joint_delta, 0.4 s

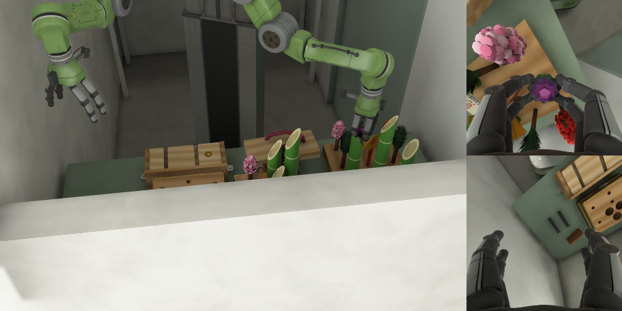R joints -5 6 72 35 118 151 41, 564 -153 304, 0 0 -100, 14 99 0, 126, tips 18 -74 147, 18 74 147, -18 74 147, -18 -74 147. L joints 80 -14 40 69 39 -116 -48, 149 564 68, 0 0 -100, -99 13 0, 32, tips 19 24 146, 18 -24 146, -18 -25 146, -18 24 146. Torso joints 805. Base. Camera 1433 644 1188, -66 -27 -70, -35 94 -3

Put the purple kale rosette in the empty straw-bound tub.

R500500500500500500500500 L476433628536594343605485t500493497i500511497m500512496r500488497 B500500500
